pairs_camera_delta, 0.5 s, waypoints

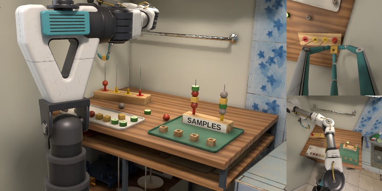R -201 -204 1829, -2 97 24, -60 -21 77, 22, tips 0 -19 199, 16 10 199, -11 7 198. Base. Camera 501, 2 -97 -26

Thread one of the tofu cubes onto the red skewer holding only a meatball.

position x=-1 y=-2 z=+6 rotation rx=+0.9 ry=-0.5 rz=+0.0 grip=-15 thumb thumb_x=+0 thumb_y=+10 thumb_z=-3 index index_x=-13 index_y=-11 index_z=-5 middle middle_x=+10 middle_y=-5 middle_z=-4 | base forward=+0 left=+0 turn_left=+0.0
